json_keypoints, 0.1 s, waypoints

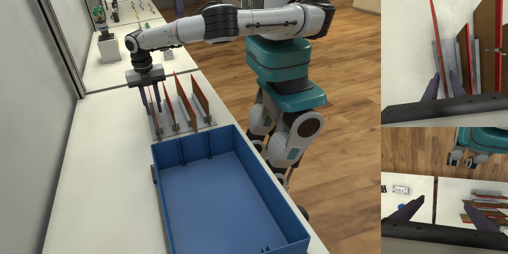R 384 -215 289, 0 0 -100, 0 100 0, 128. L 566 114 54, 0 0 -100, -100 -6 0, 32. Base. Camera 516 947 559, -7 -80 -59, -98 18 -12
{"right": {"points": [384.4, -215.3, 409.2, 384.4, -289.2, 289.2, 384.6, -141.2, 289.3]}, "left": {"points": [565.9, 114.8, 173.7, 539.7, 112.8, 53.8, 591.7, 115.9, 53.7]}, "base": [0.0, 0.0, 0.000]}

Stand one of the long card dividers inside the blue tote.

{"right": {"points": [384.3, -215.7, 409.0, 384.3, -289.7, 288.9, 384.5, -141.7, 289.0]}, "left": {"points": [564.9, 114.8, 174.8, 555.6, 113.6, 54.7, 575.6, 114.6, 54.9]}, "base": [0.2, -0.1, 0.000]}
